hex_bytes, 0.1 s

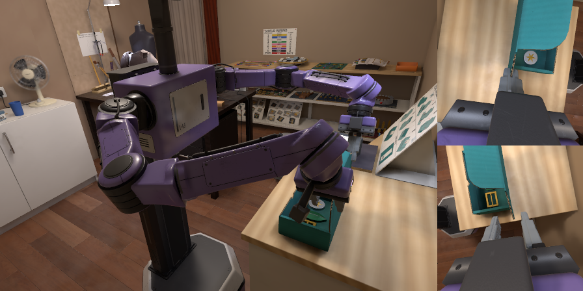R 211 375 458, 34 85 41, 83 -6 -56, 40. L 374 412 702, -25 85 -46, -83 6 56, 2. Base. Camera 573, -3 44 90, 100 7 0

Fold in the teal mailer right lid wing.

8018068A28058017F3A53800800800800800800FEC800800800
